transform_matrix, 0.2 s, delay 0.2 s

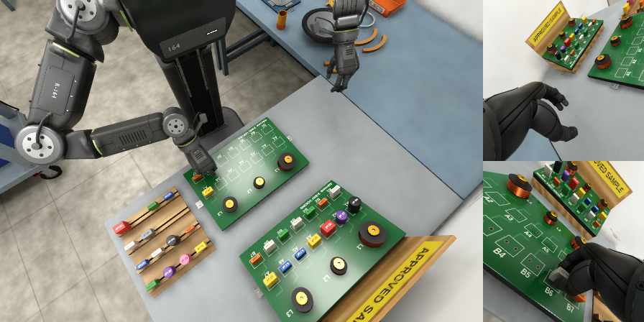R 398 -126 24, 0 0 -100, 99 15 0, 6, tips 12 29 104, 20 47 106, 6 48 105, -8 36 47, -18 35 43. L 381 327 153, 0 -1 -100, -97 25 0, 39, tips 12 -14 105, 20 -65 106, 5 -65 105, -8 -33 56, -18 -32 50. Base. Camera 658 -136 702, -32 15 -94, 48 88 -2
right matrix: -0.150 0.989 0.002 0.398 0.989 0.150 0.002 -0.126 0.002 0.002 -1.000 0.024; gripper: 0.006; thumb: 0.012 0.029 0.104; index: 0.020 0.047 0.106; middle: 0.006 0.048 0.105; ring: -0.008 0.036 0.047; little: -0.018 0.035 0.043
left matrix: -0.252 -0.968 -0.002 0.381 -0.968 0.252 -0.005 0.327 0.005 0.001 -1.000 0.153; gripper: 0.039; thumb: 0.012 -0.014 0.105; index: 0.020 -0.065 0.106; middle: 0.005 -0.065 0.105; ring: -0.008 -0.033 0.056; little: -0.018 -0.032 0.050
base: 0.000 0.000 0.000

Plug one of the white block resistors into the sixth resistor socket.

right matrix: -0.152 0.988 -0.003 0.397 0.988 0.152 0.000 -0.127 0.000 -0.003 -1.000 0.012; gripper: 0.000; thumb: 0.015 0.053 0.093; index: 0.017 0.034 0.100; middle: 0.005 0.037 0.099
left matrix: -0.252 -0.968 -0.003 0.382 -0.968 0.252 -0.005 0.327 0.005 0.002 -1.000 0.153; middle: 0.005 -0.066 0.105
